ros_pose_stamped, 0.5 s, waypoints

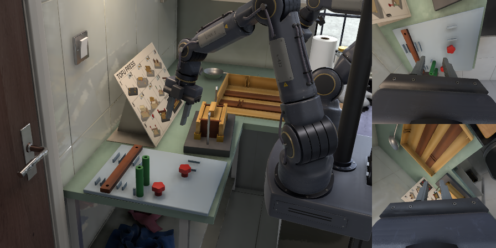R 251 -433 1114, 50 -16 -85, -68 54 -50, 29. L 475 65 990, 17 11 -98, -97 19 -15, 45. Base. Camera 2 1231 1598, 32 -84 -45, -93 -37 3
right_pose: {position: {x: 0.2514, y: -0.4327, z: 1.1142}, orientation: {x: -0.439, y: 0.856, z: -0.192, w: 0.196}}
right_gripper: {position: 0.0288}
left_pose: {position: {x: 0.4753, y: 0.0649, z: 0.9900}, orientation: {x: -0.637, y: 0.764, z: -0.013, w: 0.103}}
left_gripper: {position: 0.0448}
base: {forward: 0.0000, left: 0.0000, turn_left: 0.000}

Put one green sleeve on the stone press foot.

right_pose: {position: {x: 0.2514, y: -0.4324, z: 1.1144}, orientation: {x: -0.438, y: 0.856, z: -0.192, w: 0.196}}
left_pose: {position: {x: 0.4964, y: 0.2298, z: 0.9477}, orientation: {x: -0.531, y: 0.811, z: 0.130, w: 0.209}}
base: {forward: -0.0001, left: 0.0001, turn_left: 0.000}
